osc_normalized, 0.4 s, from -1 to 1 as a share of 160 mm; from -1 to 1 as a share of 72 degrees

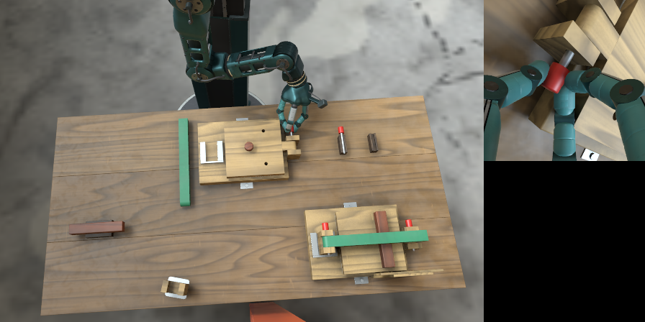R 222 267 47, 66 -13 -74, 24 -90 36, 8, tips 0 -24 157, 8 4 151, -4 2 148. Base. Camera 716 165 1221, -30 -3 -95, -8 100 -1

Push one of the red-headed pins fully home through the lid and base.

[0.066, 0.011, 0.002, 0.000, 0.000, 0.000, 1.00, 0.000, 0.000, 0.000, 0.000, 0.000, 0.000, 0.000, 0.000, 0.000, 0.000, 0.000, 0.000]
